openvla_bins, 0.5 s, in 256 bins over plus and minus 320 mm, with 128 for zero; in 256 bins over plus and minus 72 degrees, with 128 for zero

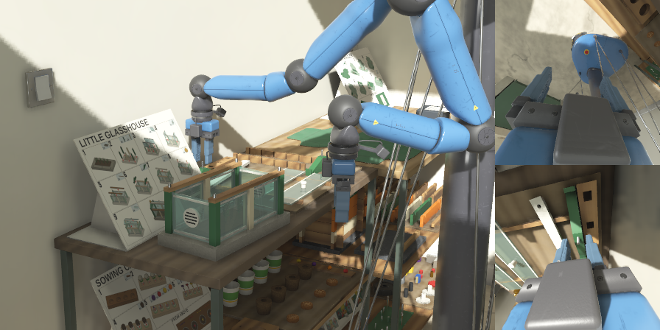R -139 -20 2403, 0 96 28, -88 -14 46, 32. L 211 99 1751, -1 96 28, 8 -28 96, 94. Base. Camera 734, 1 -96 -28

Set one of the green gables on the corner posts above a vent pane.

128 138 131 127 127 128 87 128 128 128 128 128 128 255 128 128 128
